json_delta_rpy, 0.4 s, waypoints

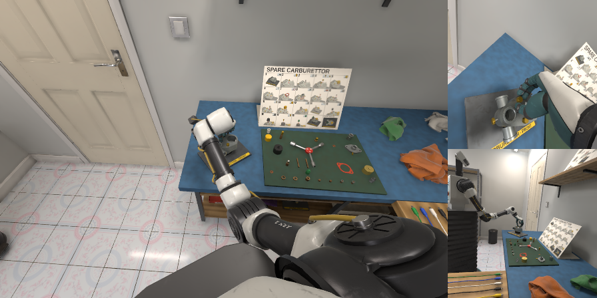R 587 -279 105, 4 -3 -100, 83 -55 4, 15, tips 15 32 124, 24 64 125, 6 61 125, -10 41 60, -22 40 55. Base. Head -26 49. Camera 68 -36 694, 58 -28 -76, -43 -90 0

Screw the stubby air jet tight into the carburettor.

{"arm": {"position": {"x": 0.4, "y": -0.2, "z": 0.1}, "rotation": {"roll": 0.0, "pitch": -0.4, "yaw": 46.9}, "grip": 0.17, "thumb": {"thumb_x": -0.6, "thumb_y": -1.0, "thumb_z": 0.2}, "index": {"index_x": 0.0, "index_y": 0.1, "index_z": 0.0}, "middle": {"middle_x": 0.0, "middle_y": 0.5, "middle_z": 0.2}, "ring": {"ring_x": 0.0, "ring_y": 0.1, "ring_z": -0.1}, "little": {"little_x": 0.1, "little_y": 0.2, "little_z": 0.1}}, "base": {"forward": 0.0, "left": 0.1, "turn_left": 0.0}, "head": {"pan": 0.1, "tilt": 0.0}}
